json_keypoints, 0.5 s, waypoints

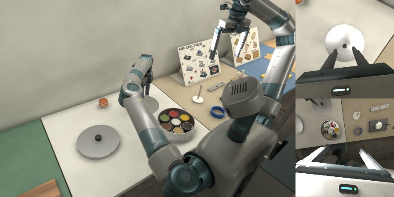R 337 -279 473, 0 0 -100, -34 -94 0, 128. L 705 -107 72, -1 0 -100, 43 -90 -1, 63. Camera -117 567 882, 60 -51 -61, -62 -78 5
{"right": {"points": [337.5, -278.7, 593.5, 362.7, -209.0, 473.5, 312.2, -348.2, 473.4]}, "left": {"points": [706.8, -107.7, 191.7, 722.6, -144.7, 71.4, 687.5, -70.1, 72.1]}}

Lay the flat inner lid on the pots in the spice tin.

{"right": {"points": [337.0, -278.2, 593.7, 362.2, -208.7, 473.7, 311.7, -347.8, 473.8]}, "left": {"points": [710.5, -108.4, 168.8, 727.3, -145.3, 48.6, 692.6, -70.5, 49.0]}}
